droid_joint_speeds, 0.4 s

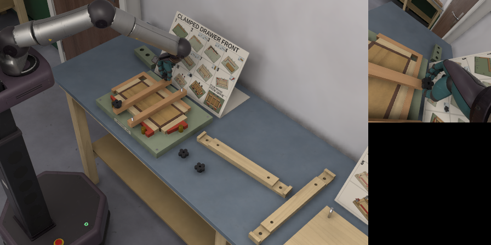R joints 42 71 15 57 21 69 -122, 575 -233 99, 0 0 -100, 23 97 0, 32, tips 15 22 125, 24 69 126, 6 68 126, -10 40 66, -21 39 60. Torso joints 830. Base. Camera -448 -1492 1440, 47 53 -71, 74 -67 0

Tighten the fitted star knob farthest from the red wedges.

[0.04, -0.07, 0.00, 0.17, 0.11, -0.22, 0.13, 0.87, 0.006, 0.044, -0.019, -0.002, -0.025, -0.009, -0.003, -0.022, -0.011, 0.000, -0.001, -0.012, 0.002, 0.003, -0.011, 0.000, 0.000, 0.000, 0.000]
